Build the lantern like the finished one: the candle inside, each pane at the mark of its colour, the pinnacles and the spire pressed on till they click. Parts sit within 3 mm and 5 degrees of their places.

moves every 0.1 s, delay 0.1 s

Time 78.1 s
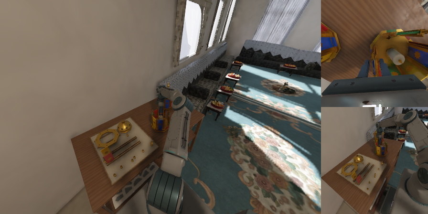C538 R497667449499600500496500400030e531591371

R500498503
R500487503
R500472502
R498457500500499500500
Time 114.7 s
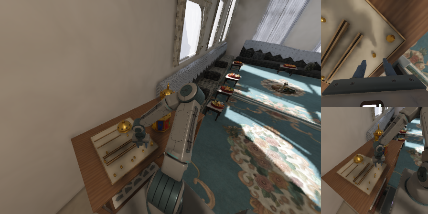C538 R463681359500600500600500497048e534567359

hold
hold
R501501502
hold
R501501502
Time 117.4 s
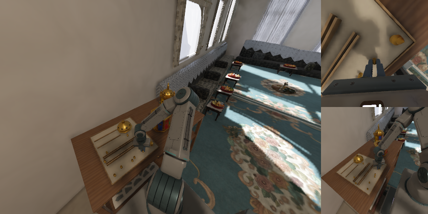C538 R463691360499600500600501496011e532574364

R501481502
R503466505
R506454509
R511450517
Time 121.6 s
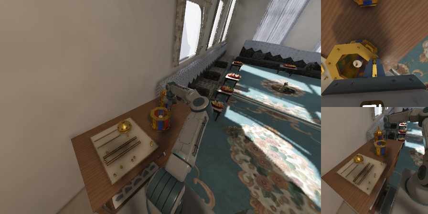C538 R516654438499600501600501497010e552585361

R501514502
hold
hold
R500517502
R500519502
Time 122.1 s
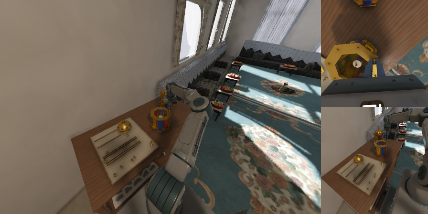C538 R516654438500600501600500497011e552585361

hold
R502518503
hold
hold
R502509503
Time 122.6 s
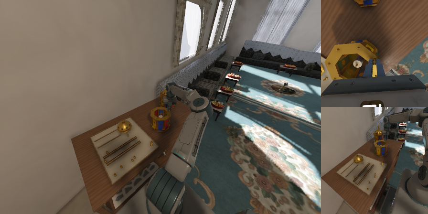C538 R515654439499600501600501497011e552586361

R501502503
R501500503
hold
R501500503
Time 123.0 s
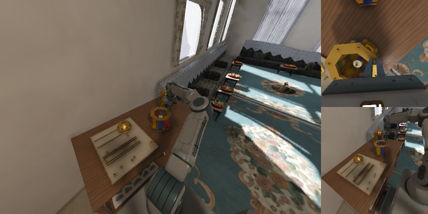C538 R515654438499600500600501497010e552585360

hold
R501500503500500500520
hold
hold
hold
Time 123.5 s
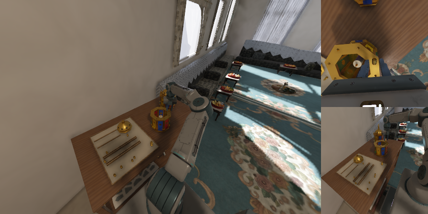C538 R516654438499600500600501497030e552585360

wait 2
R501499502
R501489502
R498478501
R483474495
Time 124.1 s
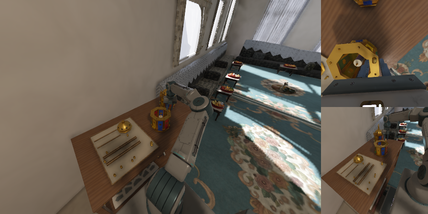C538 R516651437499600500600501497030e552585360

R467478487
R456489482
R452498480
R450505479
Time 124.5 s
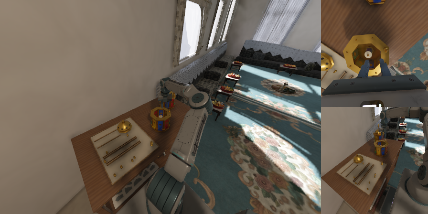C538 R499643430500600500600500497030e547576358

R450508479
R450508479
R450509479
R449508479e474488505
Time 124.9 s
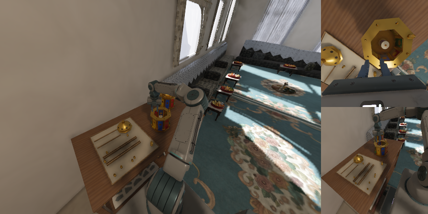C538 R478646421500600500600500497030e540573360

R450509479e472490506
R450510479e469492507
R451512479
R451514479
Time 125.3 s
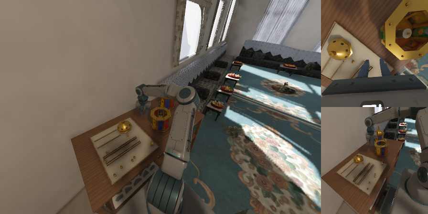C538 R460649412500600500600500497030e533572363

R452517479
R453521480
R455525481
R459532483
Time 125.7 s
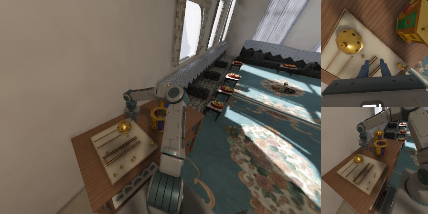C538 R438658403500600500600500497030e518575368

R463538484
R472543488
R480544491
R490538496
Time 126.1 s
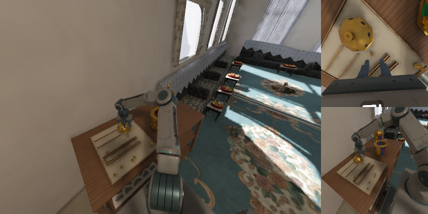C538 R427672397500600500600500497030e509581371

R496527499
R499514501
hold
R501502501
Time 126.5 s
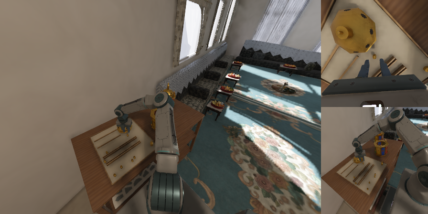C538 R425681396500600500600500497030e504587374

hold
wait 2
R500501500
hold
R500501500
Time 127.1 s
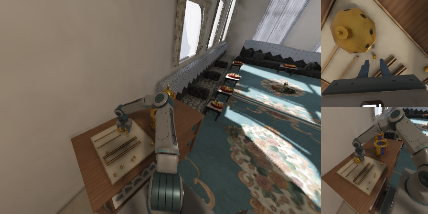C538 R425681396500600500600500496030e505587374

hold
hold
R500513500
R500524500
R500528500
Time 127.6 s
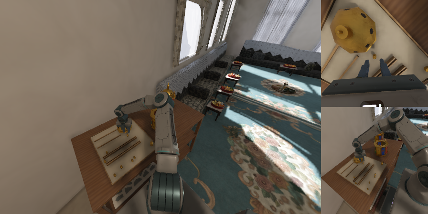C538 R424683396500600500600500496030e504587374

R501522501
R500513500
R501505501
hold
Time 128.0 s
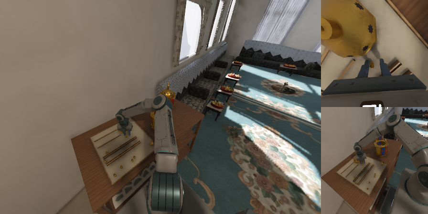C538 R424692395500600500600500497030e502592375

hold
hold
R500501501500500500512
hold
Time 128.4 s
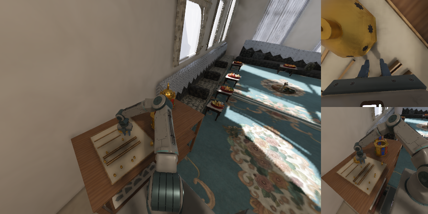C538 R424691395500600500600500497042e503592375

hold
R501501501
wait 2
R501499501
R501489501
R500479501
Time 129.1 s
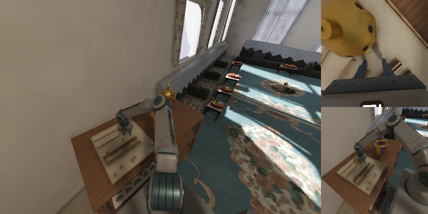C538 R425691395500600500600500497042e503591375

R500476501
R500480500
R501488501
hold
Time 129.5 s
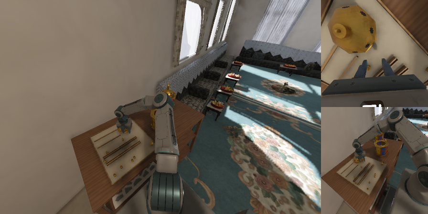C538 R424681396500600500600500496042e504586374

hold
hold
R496498495500500500488
R492497489
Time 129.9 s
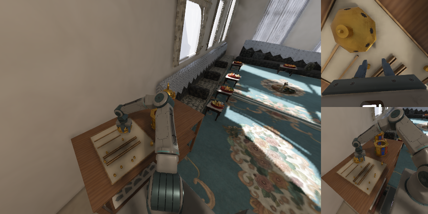C538 R424681395500600500600500496037e504586373

R486499482
R484503479
R486504481
R491503487
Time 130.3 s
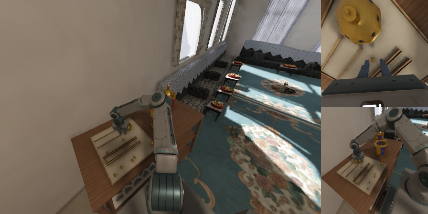C538 R419681388500600500600500497030e501584373

R496502494
hold
hold
hold
R501508501
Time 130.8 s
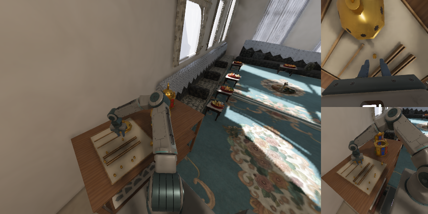C538 R417681385500600500600500497030e498584373

R500516500
R500522500
R500523501
R501519501
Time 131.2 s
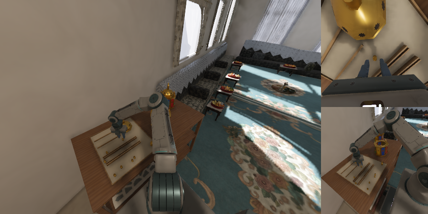C538 R417688385500600500600500497030e497588374

R501513501
R501507501
hold
hold
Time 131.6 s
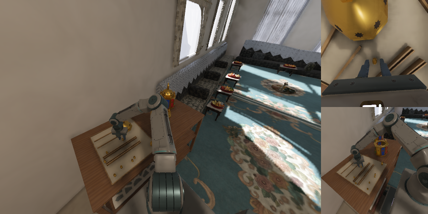C538 R417692385500600500600500496030e496590374

hold
R501501501500500500470
hold
hold
hold
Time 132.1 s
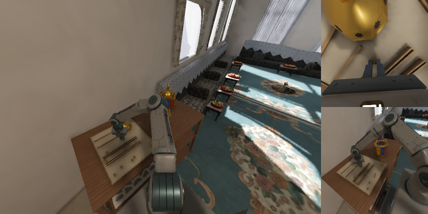C538 R417692385500600500600500496011e496590374

R501494500
R501483500
R503469502
R508458504
R516453507
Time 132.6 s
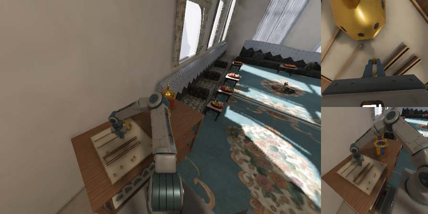C538 R418683385500600500600500496011e500583372

R525454510
R533459513499500500500e522475488
R538465515e525478488
R542470517e526480487
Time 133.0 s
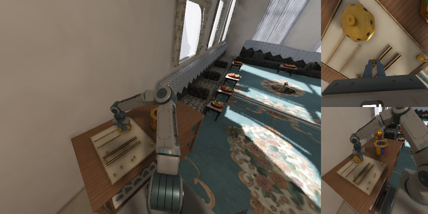C538 R426666388500600500600500497011e509575369

R545474518
R548478518
R549482519
R549485519
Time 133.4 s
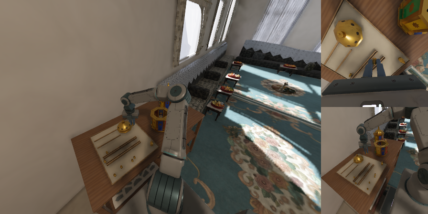C538 R447653396499600500600501497011e528569362

R550486519
R550487520
R551488520
R550489520e520493485
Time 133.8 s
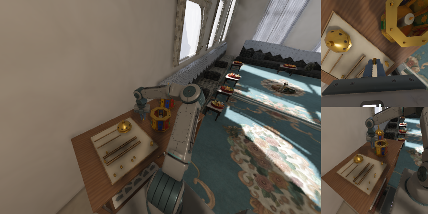C538 R467647404499600500600501497011e541567356

R551489520e519494485
R551490520e517494485
R551489521e514493486
R550490521500500499500e513494486
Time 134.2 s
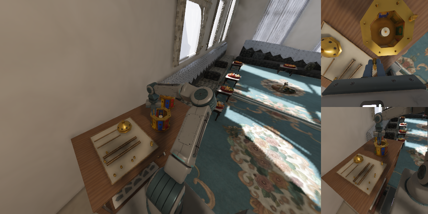C538 R488642412499600500600501497011e551568351

R551492520
R549497519
R545505518
R533512514
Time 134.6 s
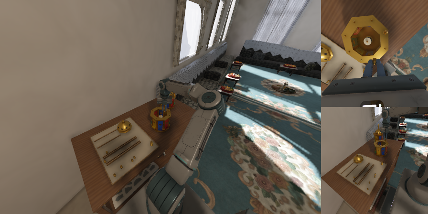C538 R508639419500600500600500497011e558571348

R518517509
R506514504
R501507502500500500500
hold
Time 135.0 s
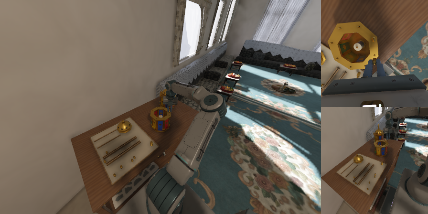C538 R514644422500600500600500497011e559574349

hold
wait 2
R500501503
hold
hold
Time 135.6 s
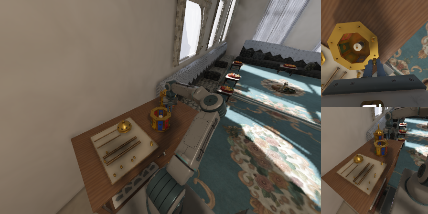C538 R514644422500600500600500497011e559574349

hold
R502507501
R502514501
R502517502
R501514502
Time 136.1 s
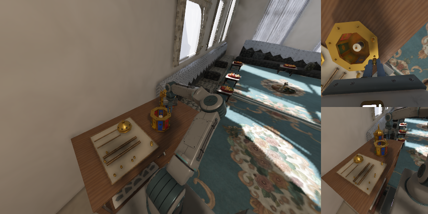C538 R515647422500600500600500497011e560575349

R500511502
R501511502
R501512502
R501513502
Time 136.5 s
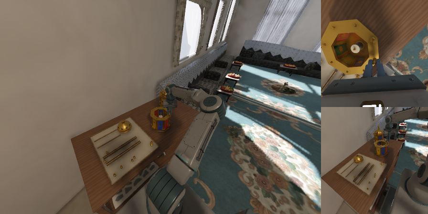C538 R515652422500600500600500497011e560578350

R500513501
R501515502
R501516502
hold
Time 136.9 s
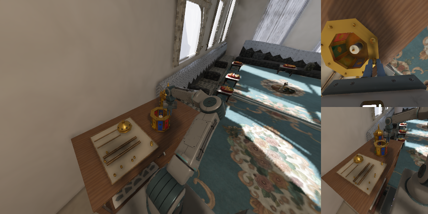C538 R515654423500600501600500496012e560578351

hold
R500508502
R500502502
R500500502
hold
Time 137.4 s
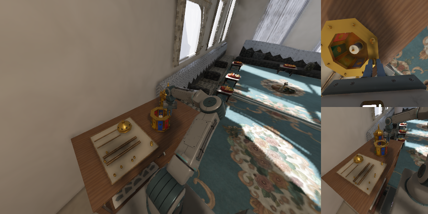C538 R515654422500600500600500496012e560578351

hold
R500500502500500500519
hold
hold
hold
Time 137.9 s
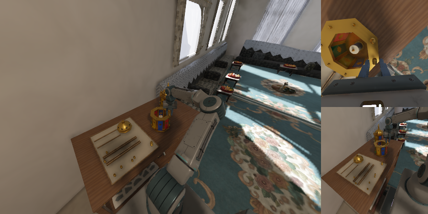C538 R515654422500600500600500496031e560578351

hold
hold
R501494502
R501482501
R493475493
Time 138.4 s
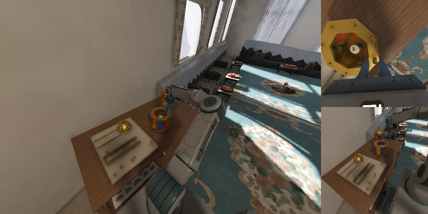C538 R515652422500600500600500496031e560578350

R480478478
R469489466500501500500e496469481
R465502460500502500500
R464512459499503501500
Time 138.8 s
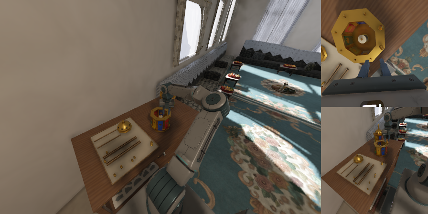C538 R506645412501600500600499495031e560570346

R463515459499503501500
R462515459
R463515459500502501500
R463516459500502501500e478481500
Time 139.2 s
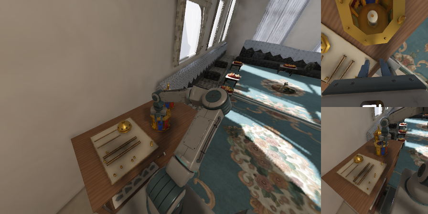C538 R490650394500600500600500492031e557564343

R463516459499503500500e475482503
R463516459e470483507
R463517459500502501500
R464518459500502501500
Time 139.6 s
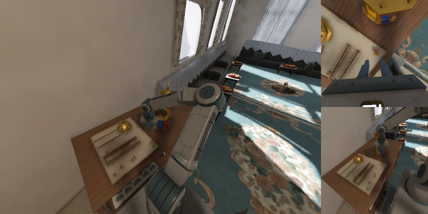C538 R475656377501600500599499489031e550560344

R465520460500503501500
R465522461
R466525462499502500500e447496520
R468529465499502500500e443502523
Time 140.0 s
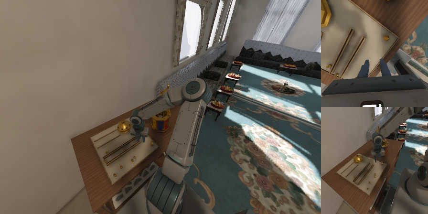C538 R459666358500600500599500485031e533556351

R471534469e440508525
R479534476
R488529486
R496520495
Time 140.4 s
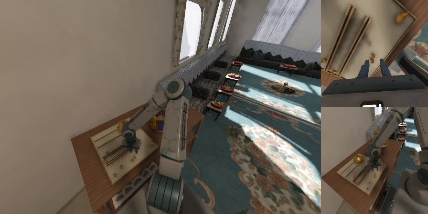C538 R450678347500600500599500484031e520560358

hold
R500503501
hold
hold
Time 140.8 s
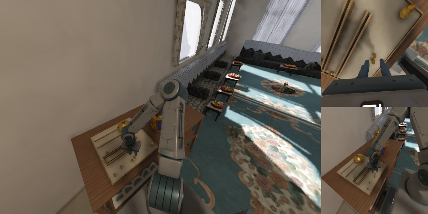C538 R449682347500600500599500484031e516563361

R501512502
R501524502
R501527502
R501521502
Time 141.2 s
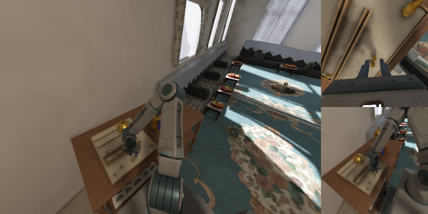C538 R449689347500600500599500484031e514568365

R501512502
hold
hold
hold
